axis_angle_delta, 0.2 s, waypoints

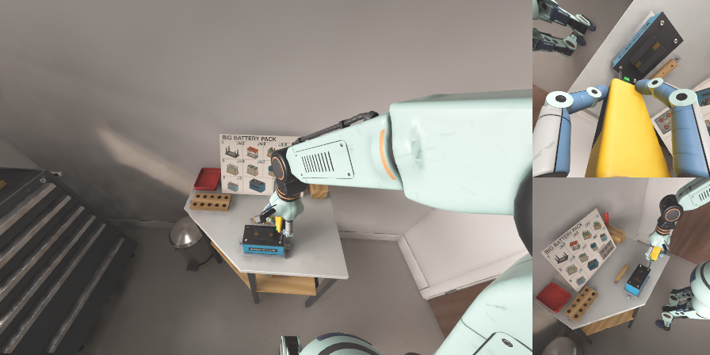R 339 180 237, 1 1 -100, 98 21 1, 40, tips 0 -27 145, 29 11 146, -22 14 146. Base. Camera 50 215 741, 69 5 -72, 7 -100 0

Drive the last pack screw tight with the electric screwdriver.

position: 0.0 0.0 0.1; gripper: 2.5; thumb: 0.0 2.0 -0.9; index: -3.0 -1.3 -1.5; middle: 2.7 -1.5 -1.6
base: 0.0 0.0 0.0
